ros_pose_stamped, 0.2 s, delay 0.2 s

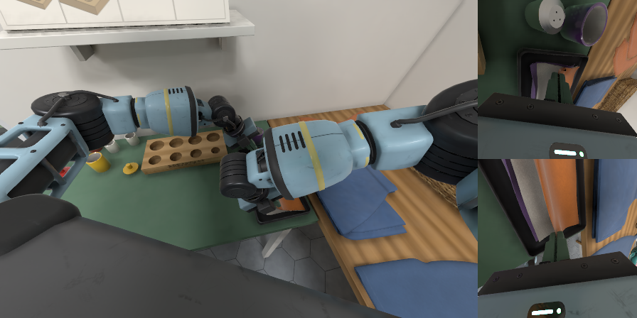R 402 -31 59, 24 -47 -85, 39 -75 53, 2. L 603 73 58, 24 -47 -85, 39 -76 53, 2. Base. Head 15 50. Camera 184 20 496, 62 17 -77, 26 -97 0
right_pose: {position: {x: 0.4018, y: -0.0313, z: 0.0589}, orientation: {x: 0.934, y: 0.229, z: 0.061, w: 0.269}}
right_gripper: {position: 0.0020}
left_pose: {position: {x: 0.6034, y: 0.0730, z: 0.0581}, orientation: {x: 0.935, y: 0.225, z: 0.063, w: 0.267}}
left_gripper: {position: 0.0020}
base: {forward: 0.0000, left: 0.0000, turn_left: 0.000}
head: {pan: 0.260, tilt: 0.873}

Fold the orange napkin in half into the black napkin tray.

right_pose: {position: {x: 0.3970, y: -0.0207, z: 0.0433}, orientation: {x: 0.934, y: 0.229, z: 0.061, w: 0.268}}
right_gripper: {position: 0.0000}
left_pose: {position: {x: 0.5988, y: 0.0836, z: 0.0439}, orientation: {x: 0.935, y: 0.225, z: 0.064, w: 0.268}}
left_gripper: {position: 0.0010}
base: {forward: 0.0001, left: -0.0001, turn_left: 0.000}
head: {pan: 0.263, tilt: 0.873}
